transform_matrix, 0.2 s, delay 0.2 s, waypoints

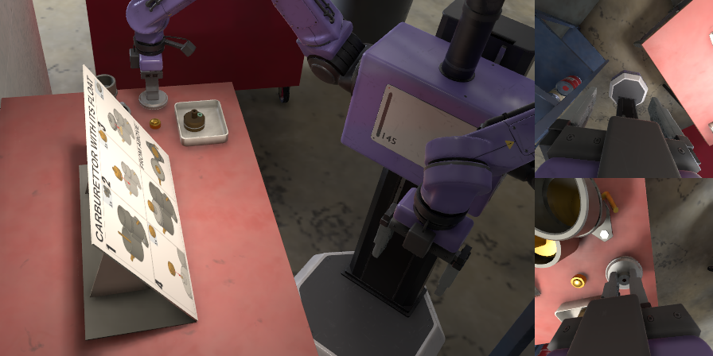R 255 -616 35, 0 0 -100, -68 -73 0, 21. L 470 135 247, 0 0 -100, 0 -100 0, 94. Base. Camera 1045 214 947, -59 -36 -72, -60 80 10
right matrix: 0.732 -0.681 -0.002 0.255 -0.681 -0.732 -0.003 -0.616 0.001 0.003 -1.000 0.035; gripper: 0.021
left matrix: 1.000 0.000 0.000 0.470 0.000 -1.000 0.000 0.135 0.000 0.000 -1.000 0.247; gripper: 0.094
base: 0.000 0.000 0.000

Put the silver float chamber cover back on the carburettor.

right matrix: 0.735 -0.678 0.000 0.273 -0.678 -0.735 -0.003 -0.615 0.002 0.002 -1.000 0.081; gripper: 0.011
left matrix: 1.000 0.000 0.000 0.470 0.000 -1.000 0.000 0.135 0.000 0.000 -1.000 0.246
base: 0.000 0.000 0.001
